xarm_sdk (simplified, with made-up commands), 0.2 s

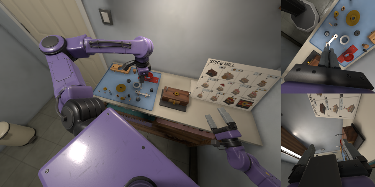R 490 -147 179, 67 74 0, 0 0 -100, 94. L 392 281 220, -2 1 -100, 60 80 0, 7. Base. Head 40 58. Camera 103 44 662, 41 34 -85, 64 -77 0
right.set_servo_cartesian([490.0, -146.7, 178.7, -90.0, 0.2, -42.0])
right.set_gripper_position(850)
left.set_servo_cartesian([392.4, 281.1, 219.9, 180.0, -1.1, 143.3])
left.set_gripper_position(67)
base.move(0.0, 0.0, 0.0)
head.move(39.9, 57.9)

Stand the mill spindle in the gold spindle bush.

right.set_servo_cartesian([489.9, -147.0, 178.7, -90.0, 0.2, -41.9])
left.set_servo_cartesian([440.0, 218.0, 237.8, 180.2, -0.2, 143.2])
left.set_gripper_position(3)
